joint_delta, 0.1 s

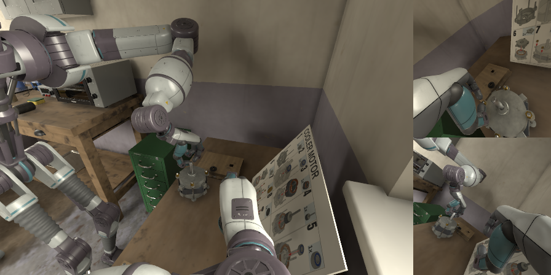R joints 77 30 -42 72 119 -80 -76, 771 -64 170, -9 56 -82, -14 81 57, 19, tips 24 31 133, 25 86 135, 8 54 93. L joints 122 37 -122 127 60 -98 155, 567 173 82, 0 0 -100, -48 -88 0, 3, tips 24 -41 133, 27 -75 135, 9 -54 92. Torso joints 456. Base. Camera 811 -359 535, -27 82 -51, 96 28 -4

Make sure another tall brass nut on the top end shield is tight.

Rt500499500i500500500m500501500 L495499498497495502500500t500500500i500500500m500500500 B500500500
